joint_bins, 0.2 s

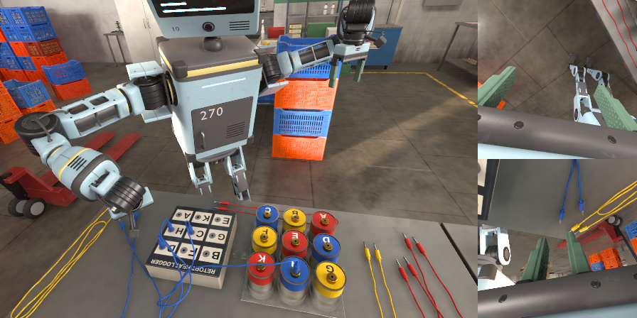R joints 102 72 -107 109 103 -104 32, 281 -411 157, -60 -5 -80, 11 -99 -1, 26. L joints 141 74 -91 116 -64 115 -132, 328 376 439, 1 0 -100, 0 -100 0, 110. Torso joints 489. Base. Camera 904 -326 710, -74 35 -58, 45 89 -4

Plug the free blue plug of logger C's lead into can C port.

113 128 117 115 120 115 103 60 128 128 128 128 128 128 128 255 128 128 128 128
